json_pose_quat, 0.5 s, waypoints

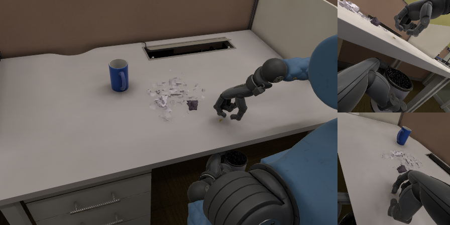R 508 -28 793, -22 12 -97, 87 47 -14, 3, tips 17 33 107, 25 60 109, 6 44 75, -13 40 67. L 407 -20 667, -9 -92 -38, -100 10 0, 69, tips 17 -1 124, 27 -89 126, 6 -84 125, -16 -84 121. Camera -43 479 1449, 66 -34 -67, -41 -91 5
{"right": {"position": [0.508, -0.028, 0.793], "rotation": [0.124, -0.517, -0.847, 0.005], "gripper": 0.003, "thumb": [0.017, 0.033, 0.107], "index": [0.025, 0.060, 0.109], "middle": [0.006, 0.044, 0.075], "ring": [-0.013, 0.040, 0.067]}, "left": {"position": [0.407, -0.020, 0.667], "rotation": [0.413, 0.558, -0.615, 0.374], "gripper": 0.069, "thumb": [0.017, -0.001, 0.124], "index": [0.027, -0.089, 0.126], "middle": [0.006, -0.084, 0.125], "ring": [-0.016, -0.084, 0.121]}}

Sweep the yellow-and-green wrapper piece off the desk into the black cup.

{"right": {"position": [0.543, -0.032, 0.794], "rotation": [0.123, -0.499, -0.858, 0.007], "thumb": [0.018, 0.032, 0.107], "index": [0.025, 0.061, 0.108]}, "left": {"gripper": 0.053, "thumb": [0.017, -0.012, 0.124], "index": [0.028, -0.088, 0.126], "middle": [0.006, -0.074, 0.123], "ring": [-0.017, -0.083, 0.121]}}
